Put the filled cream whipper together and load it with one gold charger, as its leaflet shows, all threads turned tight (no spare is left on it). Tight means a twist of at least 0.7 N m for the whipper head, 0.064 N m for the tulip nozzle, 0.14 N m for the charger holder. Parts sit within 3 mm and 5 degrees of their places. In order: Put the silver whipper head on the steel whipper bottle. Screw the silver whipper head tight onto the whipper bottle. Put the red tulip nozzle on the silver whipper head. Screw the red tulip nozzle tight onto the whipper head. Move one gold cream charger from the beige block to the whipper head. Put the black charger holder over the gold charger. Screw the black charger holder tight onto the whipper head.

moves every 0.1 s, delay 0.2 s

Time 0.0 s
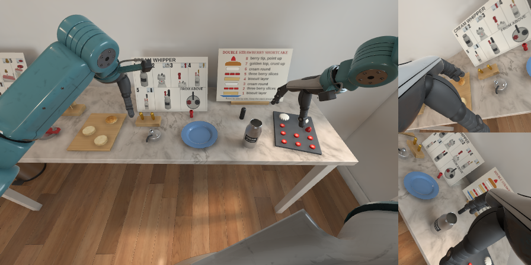C548 R573588346500600500462500593096t515488623i521606624m504606625e613494276 L451580349500600500538500407096t515512623i521394624m504394625e418561273 E478547

hold
B502499496
B506497484
B512493469
B517489455
B521487444
B524485436
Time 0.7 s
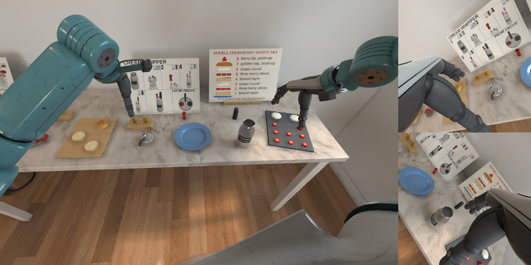C548 R573587346500600500462500593096t515488623i521606624m504606625e613494276 L451580349500600500538500407096t515512623i521394624m504394625e419561274 E478547

B525484431
B525484431
B524485435
B522487442
B518489452
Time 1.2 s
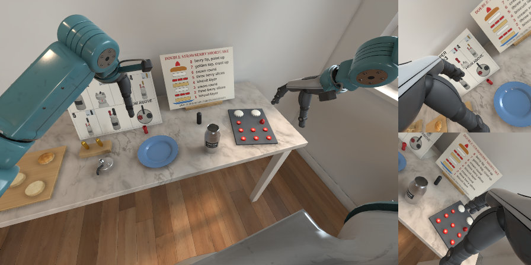C548 R573588346500600500462500593096t515488623i521606624m504606625e613494276 L451580348500600500538500407096t515512623i521394624m504394625e418561273 E478547

B513492465
B507496481
B503499492
B504500489
B511499475
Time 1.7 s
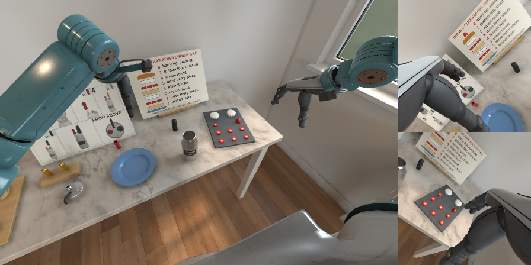C548 R573588346500600500462500593096t515488623i521606624m504606625e612495276 L451580348500600500538500407096t515512623i521394624m504394625e418561273 E478547

B518498459
B524498446
B528498437
B530497433
B531497432
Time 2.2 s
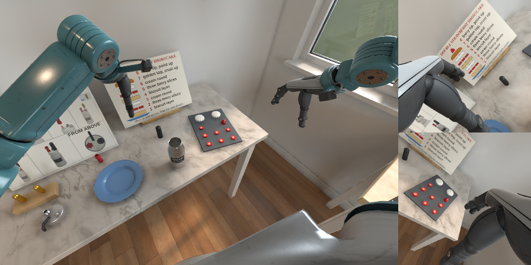C548 R573588346500600500462500593096t515488623i521606624m504606625e613495276 L451580349500600500538500407096t515512623i521394624m504394625e418561273 E478547

B530497433
B526497439
B522498449
B517498461
B511499476
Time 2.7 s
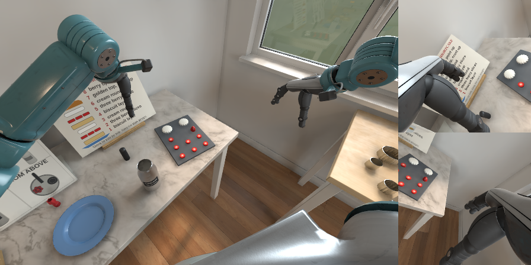C548 R573588346500600500462500593096t515488623i521606624m504606625e613494276 L451580348500600500538500407096t515512623i521394624m504394625e418561273 E478547

B504500491
hold
hold
hold
hold
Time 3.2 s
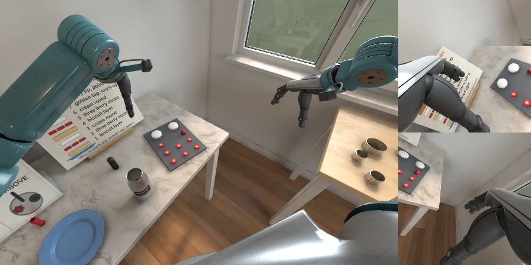C548 R573587346500600500462500593096t515488623i521606624m504606625e613495277 L451580349500600500538500407096t515512623i521394624m504394625e418561274 E478547

hold
hold
hold
E508501
E530505
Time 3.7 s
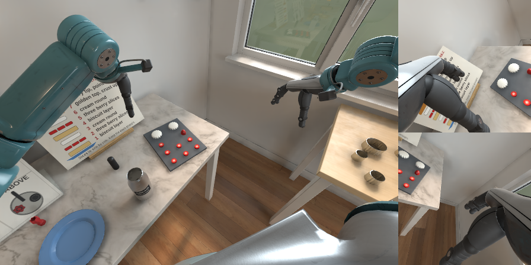C548 R573588346500600500462500593096t515488623i521606624m504606625e613494276 L451580349500600500538500407096t515512623i521394624m504394625e418561273 E478547

E562511
E594518
E618522
E629524
E625523
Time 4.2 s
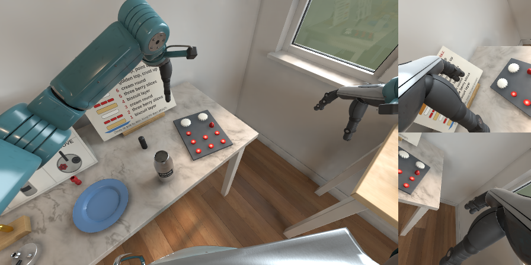C552 R611586315500600500497500600096t515488623i521606624m504606625e623493236 L497578360500600500503500400096t515512623i521394624m504394625e440559301 E499551

E606519
E575514
hold
hold
hold
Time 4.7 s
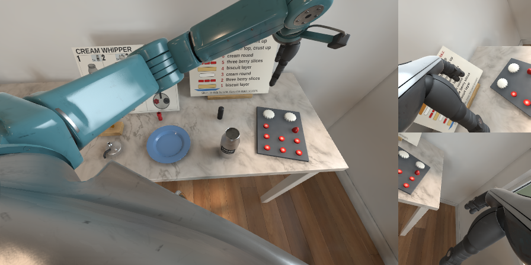C557 R640584251500600500548500588096t515488623i521606624m504606625e611491176 L565576347500600500452500412096t515512623i521394624m504394625e486557325 E529557

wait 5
Li501500500
Li502500500m501500500
Lm502500500
hold
Li501500500
hold
hold
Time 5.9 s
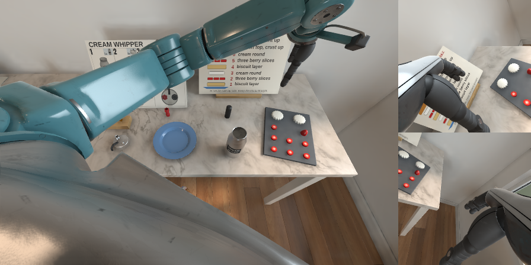C557 R641584248500600500550500587096t515488623i521606624m504606625e609491174 L567576346500600500450500413096t515512623i524395624m506394625e488557325 E530557

hold
R491506508503500504500 L486506499500503500500e483501508
R481512516505500509500 L470512498499505500500e465506514
R470518523508500514500 L455519498499507501500e452515514
R464522529510500517500 L447522497499509501500
R462525532511501518500 L443524496498511501500
R462526531510501518500 L443524496498511502500
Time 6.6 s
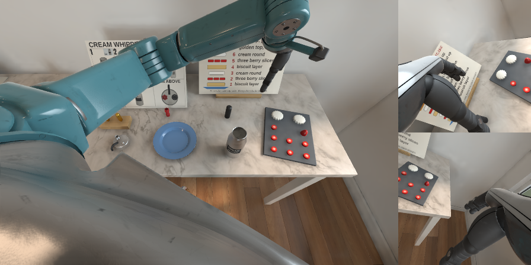C557 R628591258481598511550500587096t515488623i521606624m504606625e618503172 L550583345499600500442499419096t515512623i524395624m506394625e469563331 E530557

R466523528509500516500 L449521497498509502500
R471519524508500513500 L457518497498507501500
R475518521508501512500e499589490 L460517498499507501500
R471521524509501514500e489597496 L454520497499508502500
R463524530511500517500 L446522496499510502500
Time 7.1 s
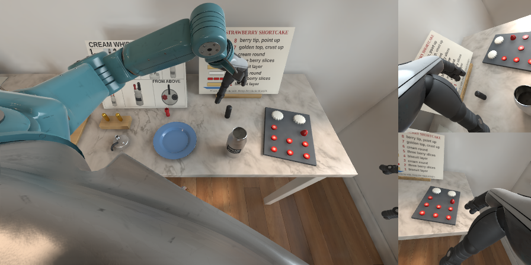C557 R610603272455586526551501586096t515488623i521606624m504606625e626544168 L524594343498600498429497430096t515512623i524395624m506394625e438569328 E530557

R457526534512500519500 L441524497498511501500
R457528534511500519500 L440525497498510501500
R458528534511501519500 L441525496499510502500
R459528533512501518500 L442524496499511502500
R459528533512501518500 L441524497499510501500
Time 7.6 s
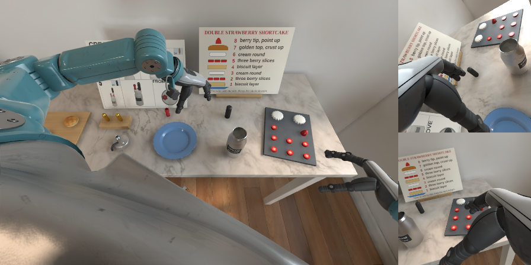C557 R588616291430559541551501586096t515488623i521606624m504606625e614584177 L493607341494600497417493444096t515512623i524395624m506394625e405560314 E530557

R459528533511500518500 L441524497499510501500
R462527532510500517500 L444523497499510502500
R466526530509501516500 L449521497499509502500
R465526528509501515500 L449521497499509501500
R464526528510501515500 L445523497499510501500
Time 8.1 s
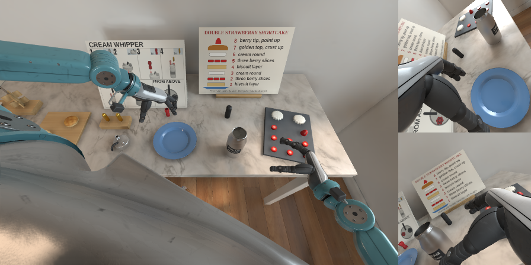C557 R566629308416524549551501586096t515488623i521606624m504606625e594605193 L463620338491600496408490461096t515512623i524395624m506394625e389536301 E530557

R469526523508501512500 L441524497500510502500e495488488
R480525514504501507500 L441525497500511502500
R492519506 L444524496500511502500
R498509501501500500500 L446523495500511502500
R500503500 L457524496500509501500
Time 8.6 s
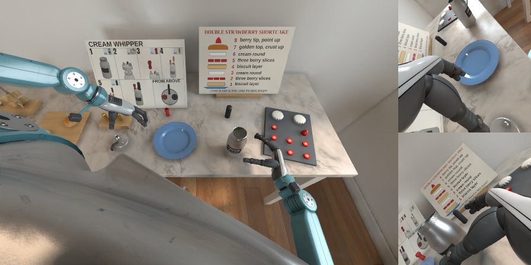C557 R553640318415503552552500585096t515488623i521606624m504606625e567614208 L432632336488599497403487478096t515512623i524395624m506394625e386530295 E530557

L476526498
L491521500500502501500
L498510500
hold
hold
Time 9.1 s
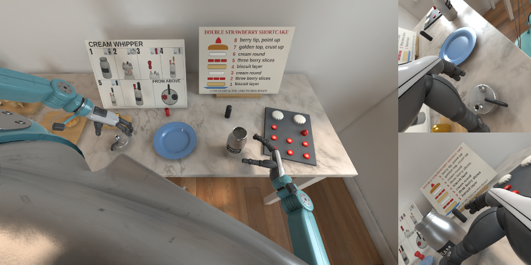C557 R553641318415503552552500586096t515488623i521606624m504606625e567614208 L419643336486599499402486486096t515512623i524395624m506394625e386535296 E530557

hold
R490500506499500500500t500505501i500495501m500495500 L502506500t500496501i500508501m500505500
R481500512 L503513499499500500500
R475500516i500495501m500495500 L502519499t500496501i500507500m500505500
R473501517t500506500i500495500m500495500 L501523500t500493500i500505500m500505500
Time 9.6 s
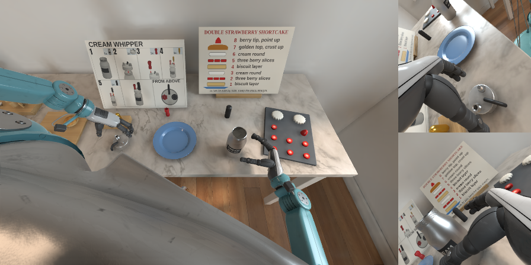C557 R549641321414503552552501586095t515492624i521601625m504603625e565614210 L420645335486599498402486487095t515509624i524401625m506398625e387537297 E530557

R473501517t500506500i500495500m500495500e490497516 L501523499t500494500i500505500m500505500
R475501515t500506500i500496500m500495500e496496515 L500521499t500495500i500506500m500505500
R481501512t500506500i500496500m500495500e497497512 L500517500t500495500i500505500m500505500
R486501508t500506500i500495500m500495500e497498509 L500512501t500494500i500505500m500505500
R492500505t500506500m500495500e499499505 L500506500i500506500m500505500
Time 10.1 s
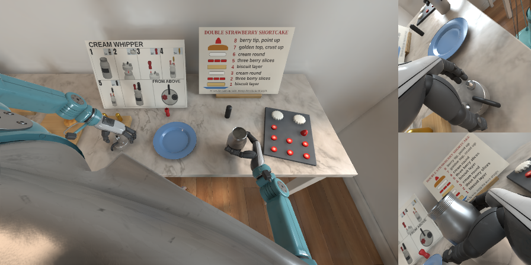C557 R536642329414503552552500586080t515500624i521595626m504595625e560613218 L420657335486599498402486487079t515501624i524410625m506405625e390546301 E530557

R496500502t500506500i500496500m500495500e501499502 Lt500495500i500505500m500506500
Rt500506500i500495500m500495500 Lt500495500i500505500
Rt500505500m500495500 Lt500495500i500505500m500505500
Rt500505500i500495500m500495500 Lt500495500i500505500m500505501
Rt500505500i500495500m500495500 Lt499500500i500501500m500505501
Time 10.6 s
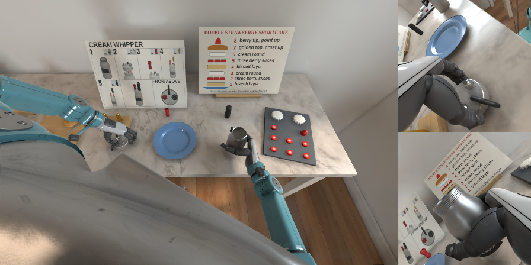C557 R533642330415504552552500586064t515509624i521587625m504588625e560612220 L421658335487599498402487487065t515494624i524417625m506410624e390547302 E530557

Ri500495500m500495500 Lt500501500m500505501
Rt500499500i500501500m500495500 Lm500505500
Rm500495500 Lm500505500
Rt500498500m500495500 Lm500505500
Rm500495500 L498499499m500505500
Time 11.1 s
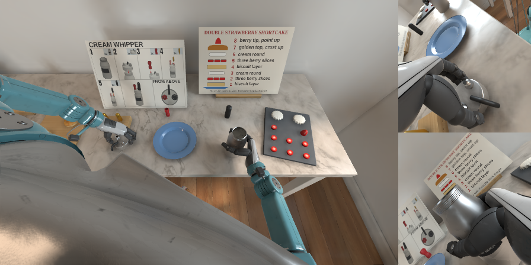C557 R533642330415504552552500586057t515511624i521585625m504580625e560612220 L421658335487599498402487487063t515494624i524417625m506416625e390547302 E530557

Rm500495500 L499488499t500492500i500504500m500503500
Rm500495500 L502474500t501475498i499511499m500510498
R500500500m500495500 L512464500t503460492i499519497m500516495
Rm500495500 L522459498t504458487i498523495m500521494
Rm500495500 L530455498500499500500t503469488i499520495m499519495
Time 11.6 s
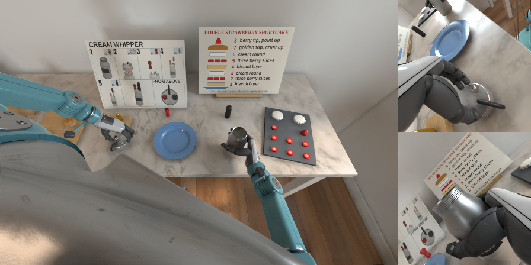C557 R533642330415504552552500586054t515510624i521585625m504572625e560612220 L423649335486599498402486487030t516472623i523428624m506428623e388540299 E530557

Rm500495500 L533452498t498516506i501495503m500495504
Rm500495500 L535451497499498499500t497519510i502494504m501494506
Rt500502500m499500500 L536451497t497516508i501496503m501496505
Rt501518498i500489499m500496498 L537452497t499502502i500503500
Rt502534494i500479498m500491496 L539456497500498500500t500495500i500505500m500505500
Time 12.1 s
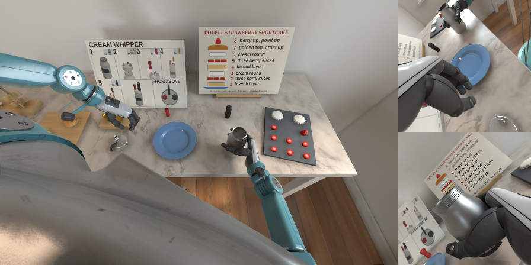C557 R533642330415503552552500586051t515510624i521585625m504567626e560612220 L440623334486599498402486485018t515468624i524435625m507435625e386527293 E530557

Rt503542488i499473495m501486494 L547470496t500495500i500505500m500505500
Ri499479496m501485494 L555484495499498500500t500496500i500504500m500505500
Rt502533490 L559494495499497499500t500497500i500505500m500505500
Rt502531491i500483497 L560498496500497499500t500497500i500505500m500505500
L561500495500497499500t500497500i500505500m500505500
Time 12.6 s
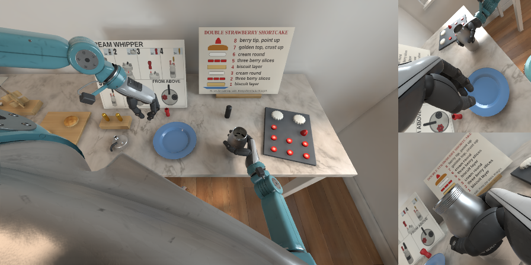C557 R533642330415503552552501585033t516521622i521575623m505565624e560612220 L466609331486599497403485482005t515462624i524442625m507442625e389534300 E530557

L561500495t500497500i500505500m500505500
L561500495500498500500t500496500i500505500m500504500e549555533
L561500495500498500500t501488496i499506498m499506497e555545530
L561501495500498500500t503473487i496514493m498514492e560537526
L561503494500498500500t504468483i495516492m498516490
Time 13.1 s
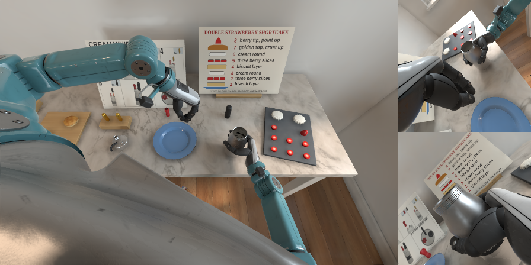C557 R533642330414504552552501586033t516521622i522574623m505565624e560612220 L499609329486599496404486478000t515458624i524449626m506449625e411565318 E530557

L561505494500498500500t503477489i497512495m498511494
L560506494501498499500t501486494i498507497m498506497
L557508494501498499500t500496497i497502499m499502499
L550511495t500502500i499500500m499499501
L532517497m499499501
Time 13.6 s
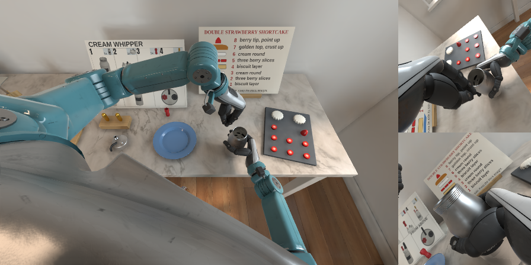C557 R533641330414504552552501586033t516521622i522574623m505565624e560612220 L531611326486599496405485474000t516455623i525449625m506451624e445577325 E530557

L513522498500500499500
L502516499
L499506500
hold
hold
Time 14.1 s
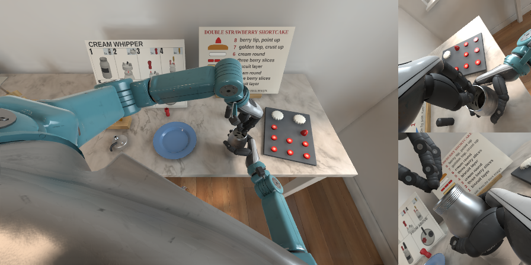C557 R533641330414504552552501586033t516521622i522574623m505565624e560612220 L540619326486599496405486473000t516457623i525448625m505450625e453581323 E530557

L485498501t500499500i500501500
L469496502500501500500t500513503i503488503m501487503
L454494504t500537503i503466503m502467504
L445494505500502500500t500552499i501451499m501450501
Ri499485498m500486494 L440494505t500543497i498460496m500462499
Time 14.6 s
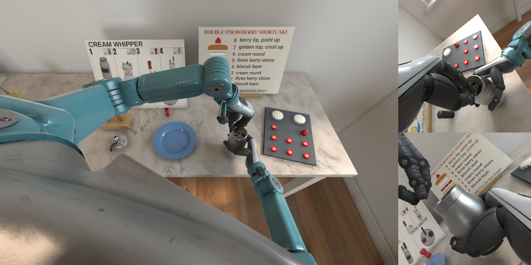C557 R533641330414504552552501586033t516521622i522574623m505565624e560612220 L528617327487599496404486474019t516470626i527435629m506436628e440579323 E530557

L438495505500502500500i497477495m500474496
L438497505499502500500t499509498i497492498m500490497
L438499505499502501500m500495498
L438500505500502501500i499497499
L438500505500502500500
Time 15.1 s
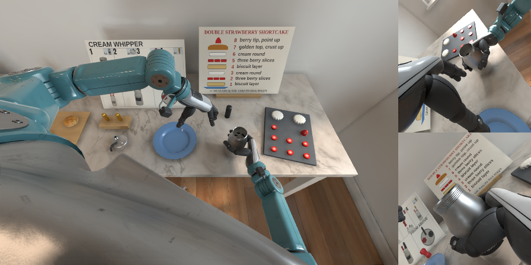C557 R534641330414504552552501586033t516521622i521574623m505565624e560612220 L495615329487599496403486478096t515513623i524396625m506394626e407565315 E530557

L437500505500502500500
L437500505500502501500
L437501506499502501500
L438503506499502500500e489454474
L441512506500502500500
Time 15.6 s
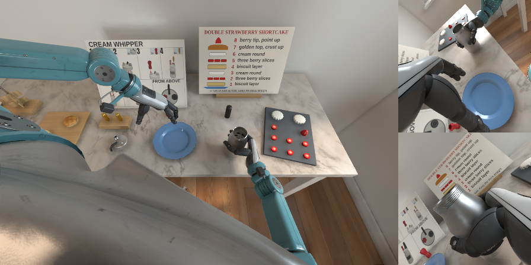C557 R533641330414504552552500586033t516521622i521574623m505565624e560612220 L462615332487599497403486482096t515512623i524394624m506394625e389532300 E530557

L444522505500502500500
L446531504500502501500
L449535504500502501500
L452536503500503500500
L457534503
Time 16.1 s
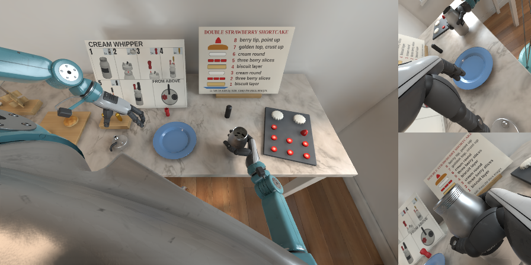C557 R533641330414504552552501586033t516521622i521574623m505565624e560612220 L432628334486599497402486484096t515512623i524394624m506394625e386527293 E530557

L472531502
L487526501
L497516500501501501500
hold
hold
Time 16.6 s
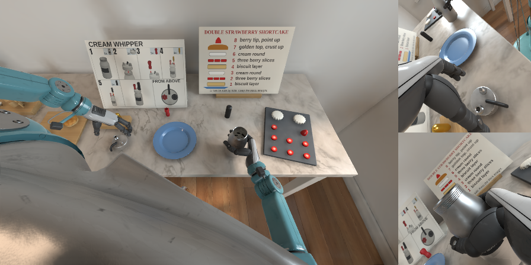C557 R533641330414504552552501586033t516521622i521574623m505565624e560612219 L419642335487599498402486487096t515512623i524394624m506394625e386535295 E530557

hold
L500506500t500497501i500503501m500503500
L500513500t500495501i500505501m500505500
L500519500m500505500
L499522500t500495501i500505500m500505500
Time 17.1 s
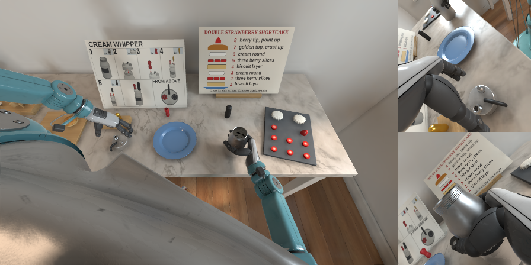C557 R533641330414504552552501586033t516521622i521574623m505565624e560612220 L419645335486599498402486487096t515510624i524397625m506396625e387537297 E530557

L500523500t500494500i500505500m500505500
L500522499t500494500i500505500m500505500
L500517499t500495500i500505500m500505500
L500512500t500495500i500504500m500505500
Lt500495500i500504500m500505500
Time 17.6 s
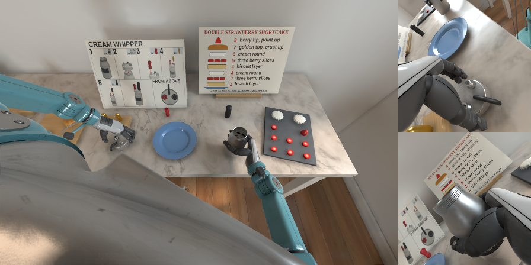C557 R533641330414504552552501586033t516521622i521574623m505565624e560612220 L419656335486599498402486487082t515501624i524406626m506404625e389545301 E530557

L500502500t500495500i500505500m500505500
Lt500495500m500505500
Lt500495500i500504500m500505500
Lt500495500i500505500m500505500
Lt500495500m500505500
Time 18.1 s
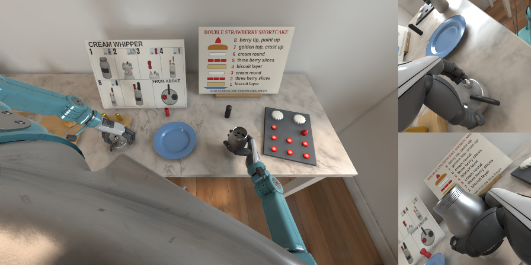C557 R533641330414504552552501586033t516521622i521574623m505565624e560612220 L419658335487599498402487487068t515494624i524411625m506411625e390546301 E530557

Lt500495500i500505500m500505500
Lt500501500i500505500m500505500
Li500505500m500500501
Lt500492500i500503500m500503500
L499499500t502473496i499509499m500510498
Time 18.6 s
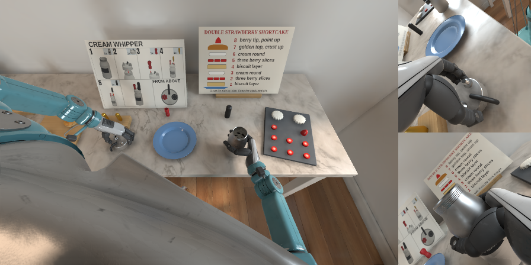C557 R533641330414504552552501586033t516521622i521574623m505565624e560612220 L419658335487599498402486487062t515493624i524416625m506416625e390546301 E530557

L499490500t503458490i499517498m500518496
L500481500t503457488i498521497m500520495
L501478500t503457487i498524496m499523494
L501480500m499524494
L500487501
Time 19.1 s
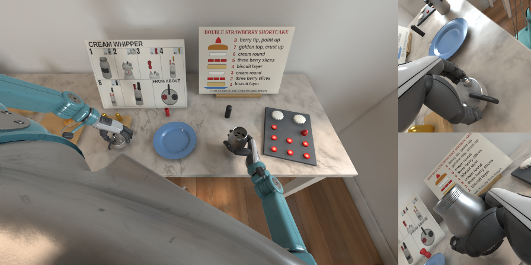C557 R533641330414504552552500586033t516521622i521574623m505565624e560612220 L419651335486599498402486487056t515487624i524416625m506416625e388541299 E530557

Rt504531492i499484498m500485494
hold
hold
L509488499
L519475498
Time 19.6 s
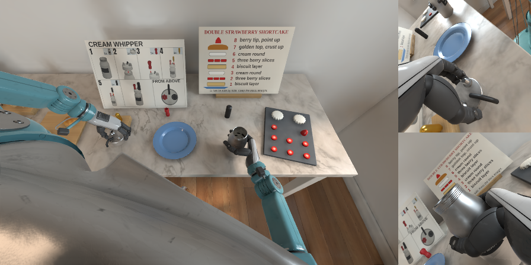C557 R533641330414504552552500586033t517521622i521574623m505564624e560612220 L419648335486599498402486487056t515487624i524416625m506416625e387539298 E530557

L527463497
L533456497499499500500
L536452498
L537451498
L538452497500499499500
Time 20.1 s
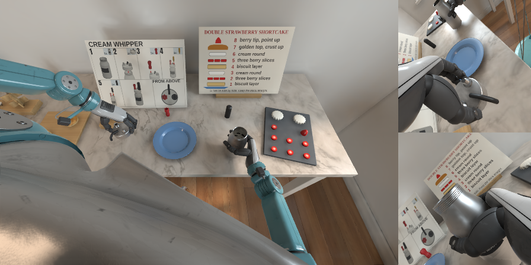C557 R533641330415503552552500586033t517521622i521574623m505564624e560612220 L434628334486599498402486486056t515487624i524416625m506416625e386529293 E530557

Rt502531492m500486494 L540455497
L547467496
L555481495499498499500
L560492496
L562497496500498499500
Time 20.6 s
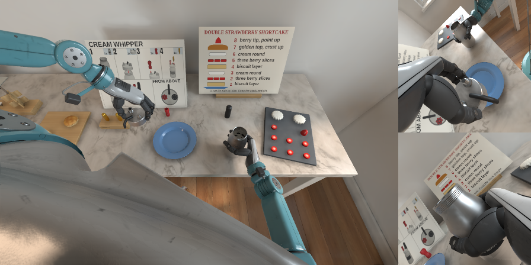C557 R533641330415503552552500585033t516521622i521574623m504564623e560612220 L458609332486599498402486485056t515487624i524416625m506416625e387527296 E530557

L562499496
L562499496500498499500e537562535
L562500495e547555534
L563500495500499500500e555547532
Rt501531492 L563501495500498500500
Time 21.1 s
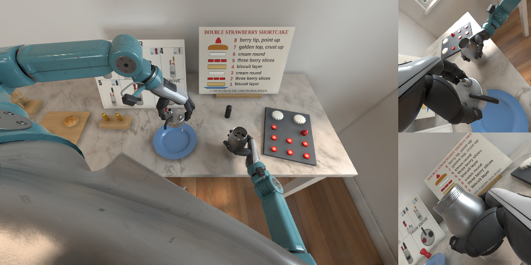C557 R534641330415504552552500585033t516521622i521574623m504564623e560612220 L491608330487599497402487483056t515487624i524416625m506416625e403559314 E530557

L562502495
L561505494500499499500
L561506494
L559508494500499499500
L553510495
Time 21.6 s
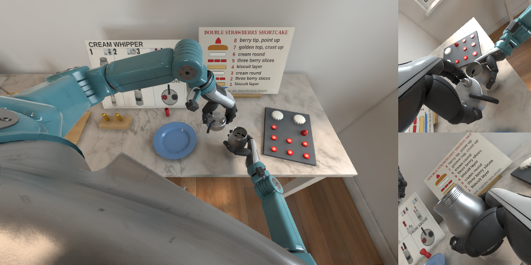C557 R534642330415504552552500585033t516521622i521574623m504564623e560612220 L525610327487599496403486480056t515487624i524416625m506416625e437575325 E530557

L533517497
L513522499
L501516500
hold
hold
